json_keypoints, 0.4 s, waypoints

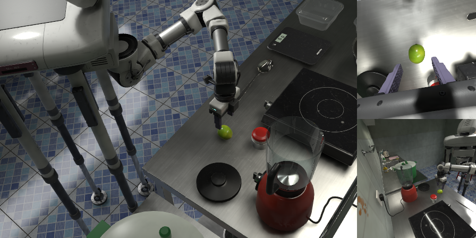R 559 -211 101, -3 3 -100, 70 71 0, 62. Camera 433 -1095 1167, -2 65 -76, 99 -10 -12
{"arm": {"points": [562.2, -215.2, 220.6, 529.8, -240.2, 100.6, 587.3, -182.0, 100.9]}}

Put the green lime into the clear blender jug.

{"arm": {"points": [563.2, -216.0, 211.2, 529.6, -241.9, 91.2, 589.2, -181.6, 91.5]}}
